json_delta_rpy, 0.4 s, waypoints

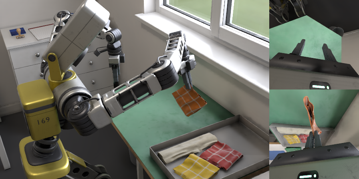R 544 -100 194, 13 -28 -95, 92 38 2, 4. L 343 225 149, 0 0 -100, 50 87 0, 60. Base. Camera -146 -1078 875, 35 79 -50, 90 -43 -5

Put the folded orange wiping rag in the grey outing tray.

{"right": {"position": {"x": 41.7, "y": -18.6, "z": -7.3}, "rotation": {"roll": -2.9, "pitch": -4.1, "yaw": 25.6}, "grip": 0.00}, "base": {"forward": -0.2, "left": 0.0, "turn_left": 0.0}}
